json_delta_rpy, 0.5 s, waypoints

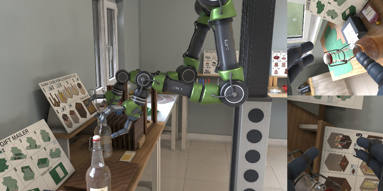R 657 -14 1040, 80 34 -50, 46 20 87, 61, tips 0 -36 145, 12 43 146, -12 43 146. L 463 314 1070, 70 51 -50, -40 -30 -87, 70, tips 0 44 145, 12 -43 146, -12 -43 146. Base. Camera 133 1284 1414, 19 -96 -21, -98 -19 -1

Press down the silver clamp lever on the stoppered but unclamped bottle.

{"right": {"position": {"x": -0.4, "y": -0.1, "z": -23.0}, "rotation": {"roll": 0.1, "pitch": 0.0, "yaw": 0.0}, "grip": 0.63, "thumb": {"thumb_x": 0.0, "thumb_y": -18.7, "thumb_z": 0.1}, "index": {"index_x": 0.0, "index_y": 0.4, "index_z": 0.0}, "middle": {"middle_x": 0.0, "middle_y": 0.4, "middle_z": 0.0}}, "left": {"position": {"x": 1.7, "y": 0.4, "z": -0.3}, "rotation": {"roll": 0.0, "pitch": 0.1, "yaw": 0.0}, "thumb": {"thumb_x": 0.0, "thumb_y": 0.3, "thumb_z": 0.0}, "index": {"index_x": 0.0, "index_y": -0.4, "index_z": -0.1}, "middle": {"middle_x": 0.0, "middle_y": -0.4, "middle_z": -0.1}}}
